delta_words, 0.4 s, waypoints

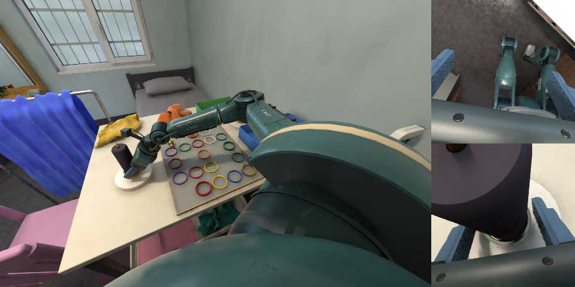R -327 431 359, -70 71 -11, -17 -1 99, 67. L -391 145 -48, 0 100 0, 65 0 76, 110. Base. Head -50 41. Camera 488, 0 65 76, 100 0 0

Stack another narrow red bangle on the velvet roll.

R right 150 up 1 away 53 cw 14 L right 0 B500500500 E500500
